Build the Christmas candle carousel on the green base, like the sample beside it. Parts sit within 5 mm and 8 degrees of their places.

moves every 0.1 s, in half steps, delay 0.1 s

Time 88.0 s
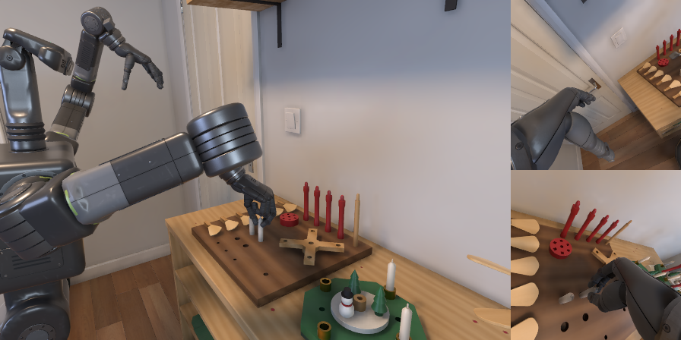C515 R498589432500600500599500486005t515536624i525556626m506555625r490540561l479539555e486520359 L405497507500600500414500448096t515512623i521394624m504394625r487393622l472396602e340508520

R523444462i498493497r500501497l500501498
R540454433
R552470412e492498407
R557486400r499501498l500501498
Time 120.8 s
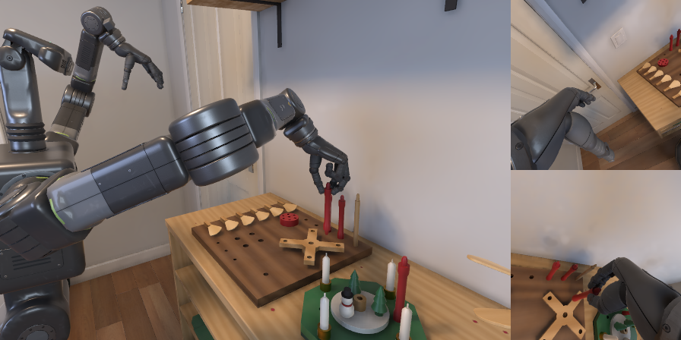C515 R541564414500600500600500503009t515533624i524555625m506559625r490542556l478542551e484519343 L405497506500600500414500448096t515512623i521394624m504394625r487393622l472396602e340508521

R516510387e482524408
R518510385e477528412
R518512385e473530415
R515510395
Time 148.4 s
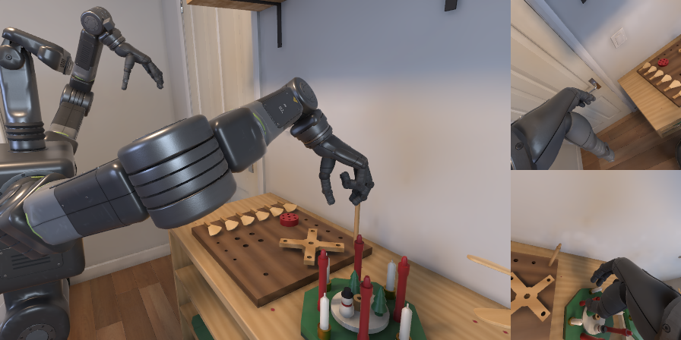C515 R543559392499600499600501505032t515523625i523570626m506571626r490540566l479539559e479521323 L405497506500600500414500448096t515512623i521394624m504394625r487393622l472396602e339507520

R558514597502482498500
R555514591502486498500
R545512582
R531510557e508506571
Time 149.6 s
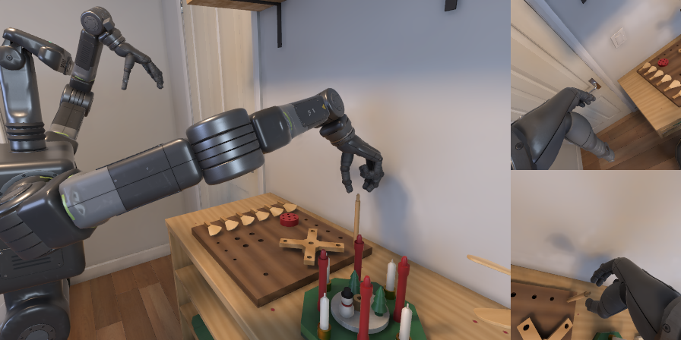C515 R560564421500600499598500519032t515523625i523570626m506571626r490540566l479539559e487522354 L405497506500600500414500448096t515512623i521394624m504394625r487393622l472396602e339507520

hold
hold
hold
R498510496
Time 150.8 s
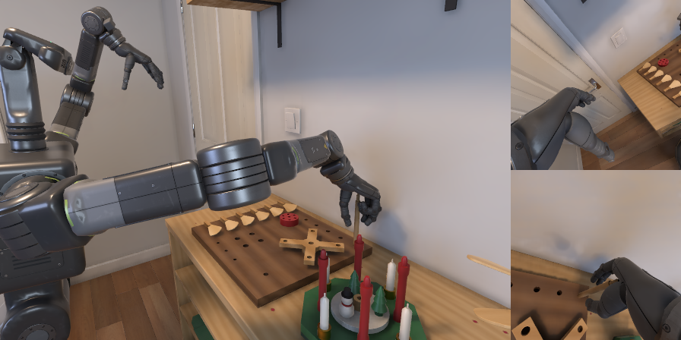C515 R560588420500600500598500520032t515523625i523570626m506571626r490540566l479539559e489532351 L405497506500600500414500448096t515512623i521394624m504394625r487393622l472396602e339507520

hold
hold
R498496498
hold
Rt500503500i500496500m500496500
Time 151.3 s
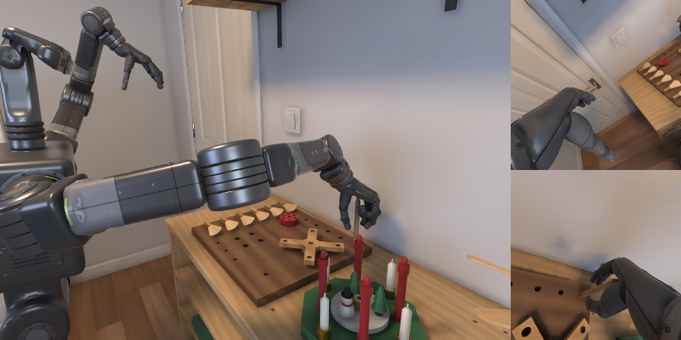C515 R560589420500600500598500520032t515523625i523570626m506571626r490540566l479539559e489532351 L405497506500600500414500448096t515512623i521394624m504394625r487393622l472396602e339507520

Rt500506500i500494500m500494500
Ri500494500
Rt500505500i500494500m500494500
Rt500505500i500494500m500494500
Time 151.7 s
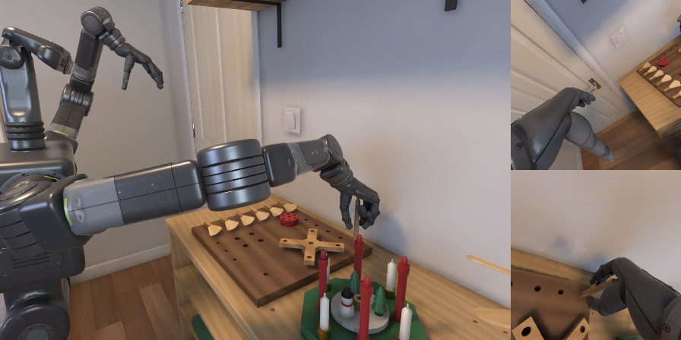C515 R560589420500600500598500520021t515529625i523564626m506565626r490540566l479539559e489532351 L405497506500600500414500448096t515512623i521394624m504394625r487393622l472396602e339507520

Ri500494500m500494500
Rt500505500i500494500m500494500
Rt500505500i500494500m500494500
Rt500505500i500494500m500494500
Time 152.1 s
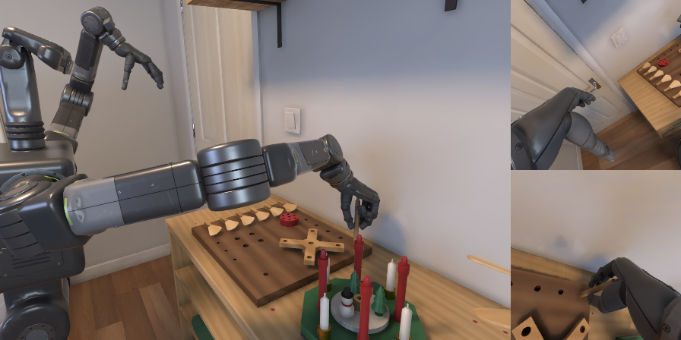C515 R560589420500600500598500520007t515535625i524557626m506557626r490540566l479539559e489532351 L405497506500600500414500448096t515512623i521394624m504394625r487393622l472396602e339507520

Rt500501499i500498499m500494499
Rt501505498i499497498m500498498
Rt501510497i499496498m500497498r500501498l500500498
Rt501511497m500498498r500500497
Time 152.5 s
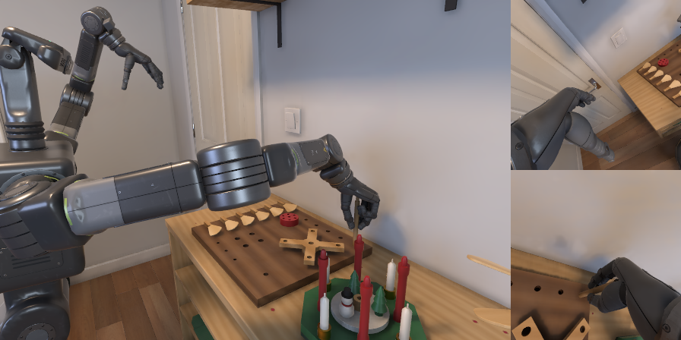C515 R560589420500600500598500520005t515535624i524555625m506554625r490540565l479539559e489532351 L405497506500600500414500448096t515512623i521394624m504394625r487393622l472396602e339507520

Rl501500497
Rt500508497i499495498r500500497
Ri499494498m499496498r500500497l501501498
Rr500500497l500500498
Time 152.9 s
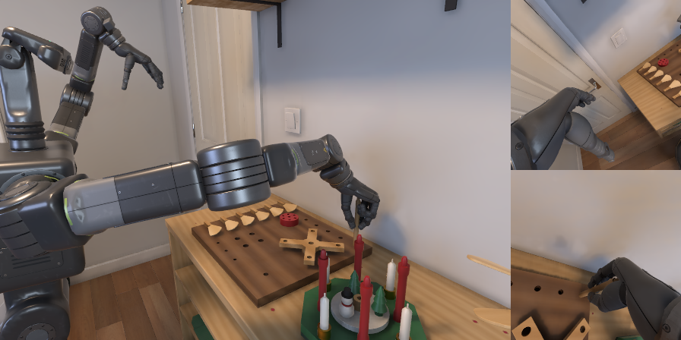C515 R560589420500600500598500520004t515536624i524555626m506555625r491540562l480539556e489532351 L405497506500600500414500448096t515512623i521394624m504394625r487393622l472396602e339507520

R498496498t501509497r500500497l500500498
R498486498r500500497l500500498
R500474498l500501498
R500454498r499501498l500501498
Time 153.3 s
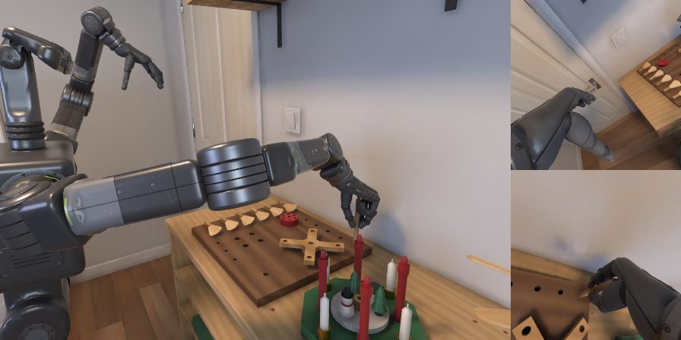C515 R560587420500600500598500520003t515537624i524555626m506554625r491540559l479539553e489532351 L405497506500600500414500448096t515512623i521394624m504394625r487393622l472396602e339507520

R499440494i498494498
R496428476t501509498l500501499
R496426450t501510497r500501499
R497438419e485476435
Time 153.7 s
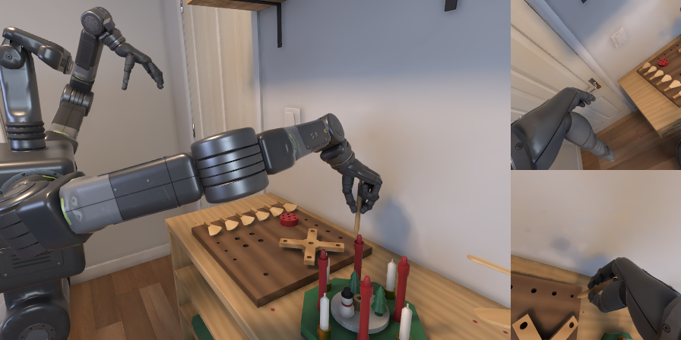C515 R560575417500600500598500520003t515537624i524555626m506554625r490540557l479541552e488528349 L405497507500600500414500448096t515512623i521394624m504394625r487393622l472396602e339507520

R495454397m500496498r500502499l500501499e479482414
R492472385i498493497
R488484383
R482492382
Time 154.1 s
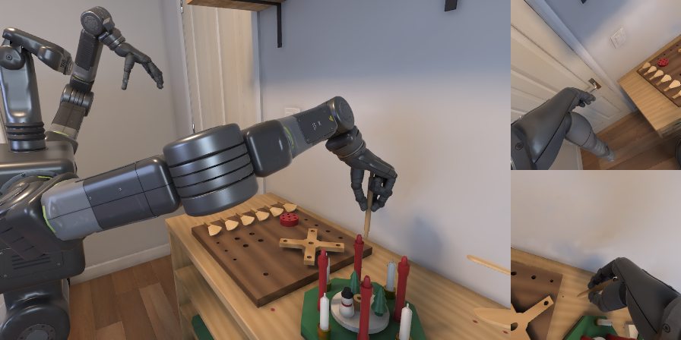C515 R558567396500600500598500520002t515537624i524555626m506554625r490542556l478542551e484525333 L405497506500600500414500448096t515512623i521394624m504394625r487393622l472396602e339507520

R476496384
R467496387
R459496392e451526412
R450492407e449526419
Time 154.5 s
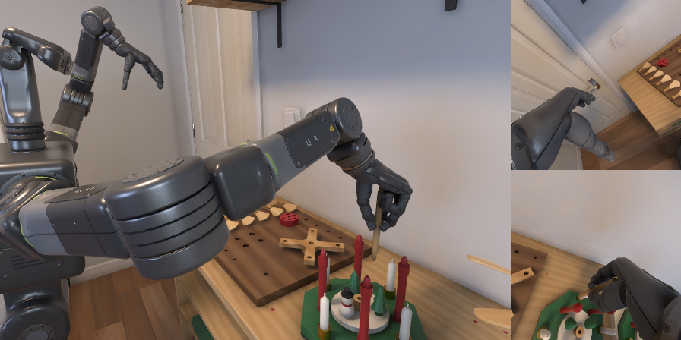C515 R553566372500600500598500520003t515537624i524555625m506554625r490542556l478542551e477530313 L405497506500600500414500448096t515512623i521394624m504394625r487393622l472396602e339507520

R446490427
R456488452
R470494473
R485496493
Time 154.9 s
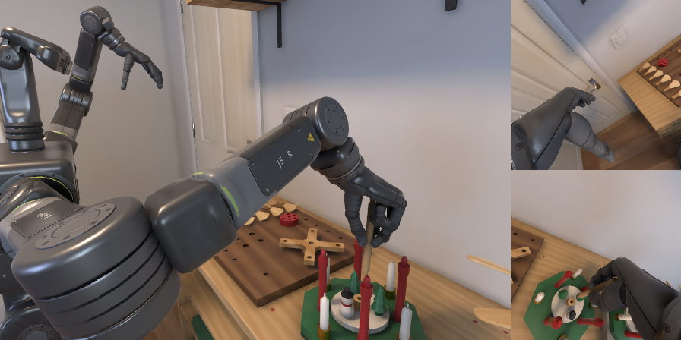C515 R543565359500600500598500520003t515537624i524555625m506554625r490542556l478542551e467536298 L405497506500600500414500448096t515512623i521394624m504394625r487393622l472396602e339507520

hold
hold
hold
hold
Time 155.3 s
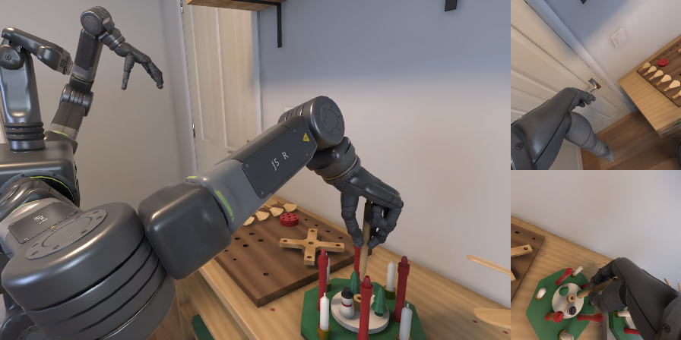C515 R542565358500600500598500520003t515537624i524555625m506554625r490542556l478542551e466537297 L405497506500600500414500448096t515512623i521394624m504394625r487393622l472396602e339507520

hold
R500498502
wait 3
Rt502510497i499495498r500499500
hold
hold
Rt501510497i498494498r500499501
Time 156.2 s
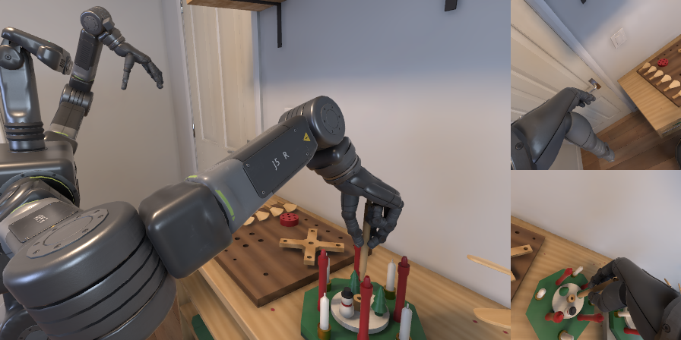C515 R542565358500600500598500520003t515537624i524555625m506554625r490542556l478542551e466536297 L405497506500600500414500448096t515512623i521394624m504394625r487393622l472396602e339507520

hold
Rr500499501
hold
hold
hold
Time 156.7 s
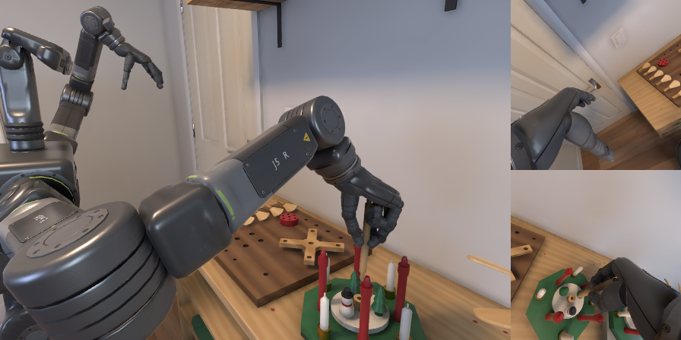C515 R542565358500600500598500520003t515537624i524555626m506554625r490540557l478542551e466536297 L405497506500600500414500448096t515512623i521394624m504394625r487393622l472396602e339507520

R498506502
R498516502
R498528502
R498536502500502498500
R498534502
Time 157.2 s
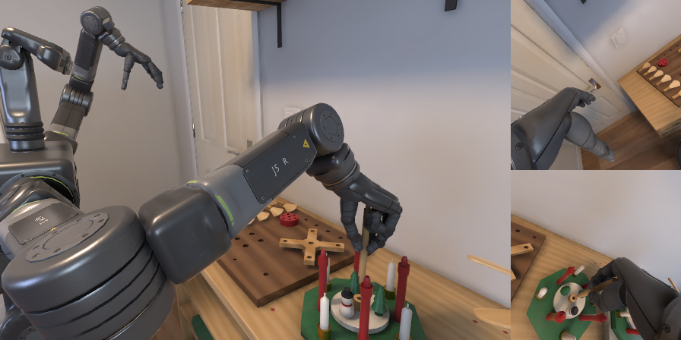C515 R542569358500600500598500520003t515537624i524555626m506554625r490540557l478542551e466538296 L405497506500600500414500448096t515512623i521394624m504394625r487393622l472396602e339507520

R498526502
R498518500
R498514500
hold
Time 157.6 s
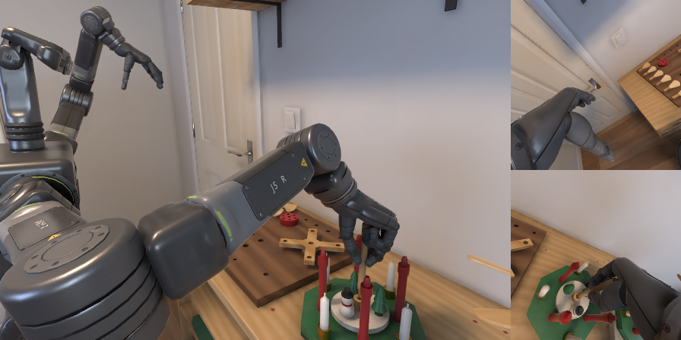C515 R542574358500600500598500519003t515537624i524555626m506554625r490540557l478542551e465540296 L405497506500600500414500448096t515512623i521394624m504394625r487393622l472396602e339507520

R500500502
hold
hold
R500506500
R500514500
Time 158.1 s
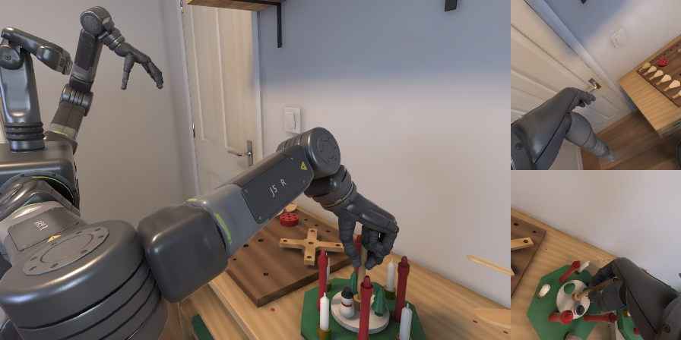C515 R542575358500600500598499519003t515537624i524555626m506554625r490540557l478542551e465540296 L405497506500600500414500448096t515512623i521394624m504394625r487393622l472396602e339507520

R498520500
R498526500
R500530500
R500532500r500499501
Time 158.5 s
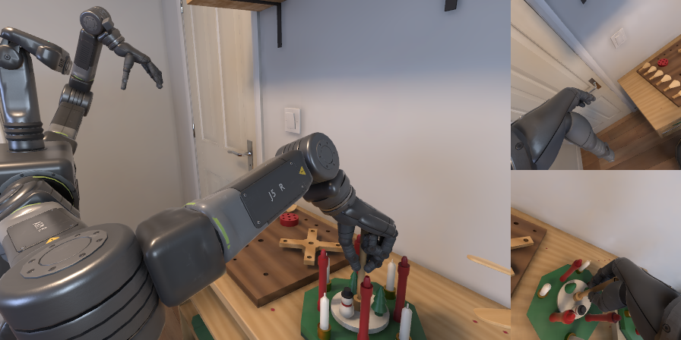C515 R541578358501600500598499519002t515537624i524555626m506554624r490540557l478542551e465541295 L404497506500600500414500448096t515512623i521394624m504394625r487393622l472396602e339507520

R500532500i499496499
R500530500r500499501
Rm500498500r500499501
Rm500498499
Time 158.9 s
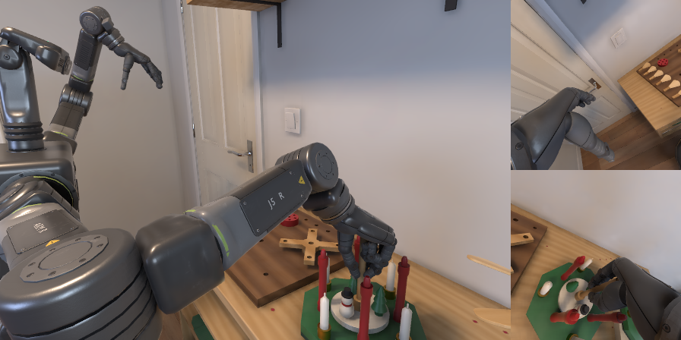C515 R541580358502600500598498520002t515537624i524555626m506553624r490539558l478542551e465541295 L404497506500600500414500448096t515512623i521394624m504394625r487393622l472396602e339507520

Rm500498499r500499500
hold
R502520500t501508498i499497499
R502508500t500503499i500499500m500499500
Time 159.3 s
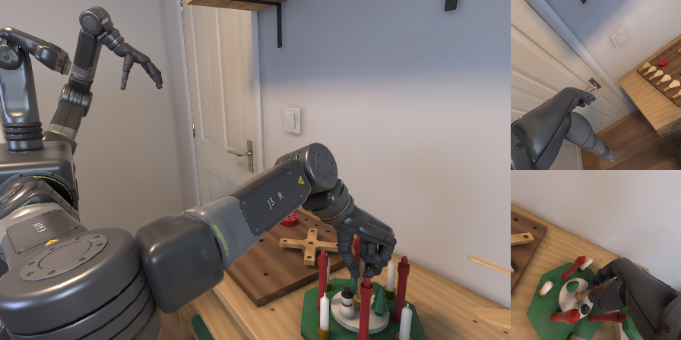C515 R541580359502600500598498520003t514537624i524555626m505554624r491538558l478542551e465541295 L404497506500600500414500448096t515512623i521394624m504394625r487393622l472396602e339507520

R502498500t500499500i500501500m500501500
R502496500t500499500i500501500m500501500
R500496500t500498500i500502500m500502500
Rt500498500i500503500m500503500
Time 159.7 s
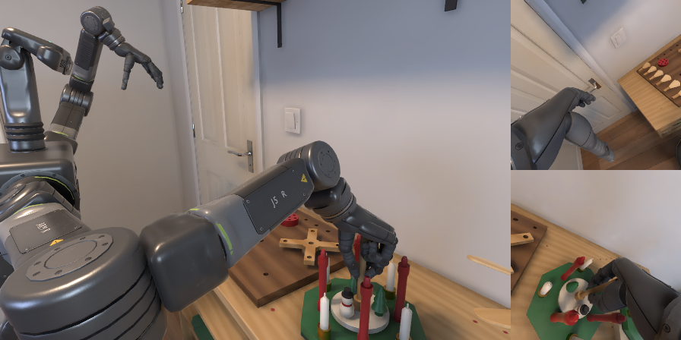C515 R542580359500600500598500519007t514534624i524557626m505555625r491538558l478542551e465541295 L405497506500600500414500448096t515512623i521394624m504394625r487393622l472396602e339507520

R498496500t501495500i500507500m500507500r500501501l500499501
R500488502t501490500i500512499m500512500r500501503
R500474502t501485500i500515500m501516501r500500503l500498505
R500450502t500483500i500517500m501518501r499501505l500499504
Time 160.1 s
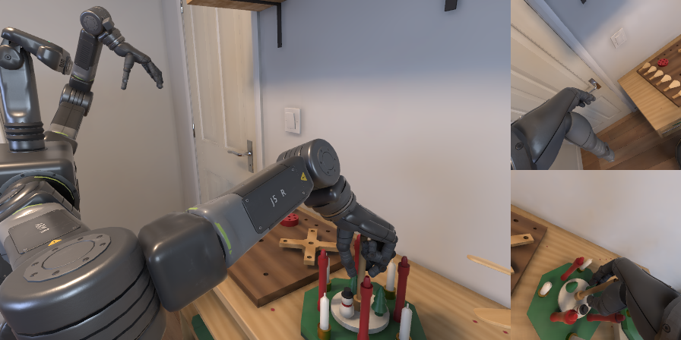C515 R542577359500600500598499519028t515525625i524568625m506568625r491539561l478541553e465541295 L405497506500600500414500448096t515512623i521394624m504394625r487393622l472396602e339507520

R500430500t500482500i500517500m501518500l501498504e503476508
R500412500t500486500i500514500m500514500r500501503l501498503
R498408502l501499503
R498420502r500501502
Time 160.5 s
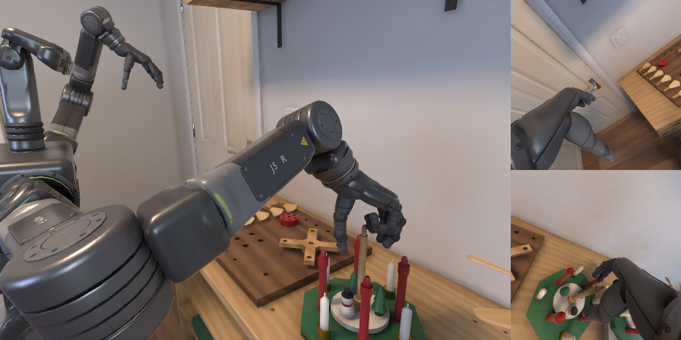C515 R542564358501600501598499519063t515508625i524586626m506586625r490539565l479538557e466537297 L405497506500600500414500448096t515512623i521394624m504394625r487393622l472396602e339507520

R498438506t500499500
R496462522l500500501
R492476546
R488504569e518474530
